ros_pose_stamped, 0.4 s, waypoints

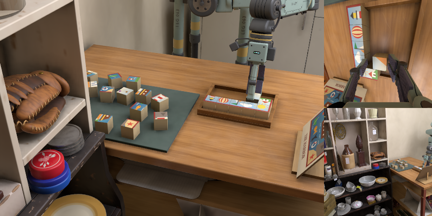R 637 264 59, 29 0 -96, -96 2 -29, 54. Base. Camera 1742 383 657, -80 -30 -52, -34 94 -1
pose: {position: {x: 0.6366, y: 0.2636, z: 0.0586}, orientation: {x: -0.695, y: 0.705, z: -0.100, w: 0.103}}
gripper: {position: 0.0543}
base: {forward: 0.0000, left: 0.0000, turn_left: 0.000}

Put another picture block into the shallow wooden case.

pose: {position: {x: 0.6594, y: 0.2633, z: 0.0563}, orientation: {x: -0.690, y: 0.700, z: -0.129, w: 0.130}}
base: {forward: 0.0000, left: 0.0001, turn_left: 0.000}
